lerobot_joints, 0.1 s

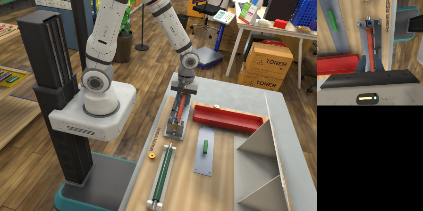R joints -13 11 133 0 35 -75, 413 83 136, 1 0 -100, -100 2 -1, 25. Torso joints 484. Base. Camera 439 -695 733, -13 77 -63, 97 23 7
{"j1.pos": -13.4, "j2.pos": 11.1, "j3.pos": 133.5, "j4.pos": -0.5, "j5.pos": 34.6, "j6.pos": -75.1, "grip.pos": 22, "t1.pos": 484.1, "forward.pos": 0.0, "left.pos": 0.0, "turn_left.pos": 0.0}

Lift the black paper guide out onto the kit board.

{"j1.pos": -18.0, "j2.pos": 8.5, "j3.pos": 136.1, "j4.pos": 0.1, "j5.pos": 34.9, "j6.pos": -71.0, "grip.pos": 22, "t1.pos": 484.1, "forward.pos": 0.0, "left.pos": 0.0, "turn_left.pos": 0.0}
